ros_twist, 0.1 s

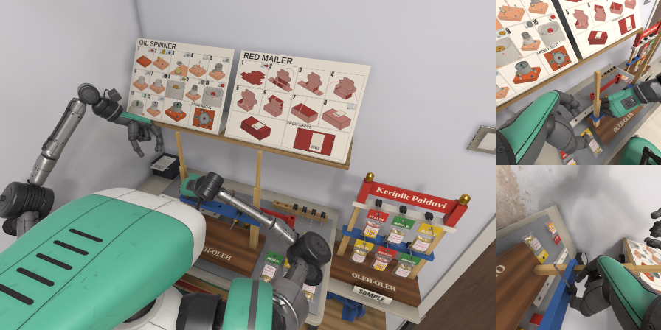R 487 20 221, 56 -11 -82, 26 96 4, 14, tips 15 26 124, 15 68 125, 6 43 74, -10 40 66, -22 39 60. L 493 164 396, -30 -30 -91, -85 51 12, 44, tips 15 -17 125, 23 -77 126, 6 -76 126, -10 -40 66, -21 -39 60. Base. Camera -146 -213 841, 80 8 -59, 12 -99 3

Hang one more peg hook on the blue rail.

right_twist: {linear: {x: -0.074, y: 0.013, z: 0.110}, angular: {x: 0.00, y: 0.00, z: 0.00}}
right_gripper: {position: 0.015}
right_thumb: {thumb_x: 0.000, thumb_y: 0.000, thumb_z: 0.000}
right_index: {index_x: 0.000, index_y: 0.000, index_z: 0.000}
right_middle: {middle_x: 0.000, middle_y: 0.000, middle_z: 0.000}
right_ring: {ring_x: 0.000, ring_y: 0.000, ring_z: 0.000}
right_little: {little_x: 0.000, little_y: 0.000, little_z: 0.000}
left_twist: {linear: {x: 0.000, y: 0.000, z: 0.000}, angular: {x: 0.00, y: 0.00, z: 0.00}}
left_gripper: {position: 0.044}
left_thumb: {thumb_x: 0.000, thumb_y: 0.000, thumb_z: 0.000}
left_index: {index_x: 0.000, index_y: 0.000, index_z: 0.000}
left_middle: {middle_x: 0.000, middle_y: 0.000, middle_z: 0.000}
left_ring: {ring_x: 0.000, ring_y: 0.000, ring_z: 0.000}
left_little: {little_x: 0.000, little_y: 0.000, little_z: 0.000}
cmd_vel: {linear: {x: 0.000, y: 0.000}, angular: {z: 0.00}}
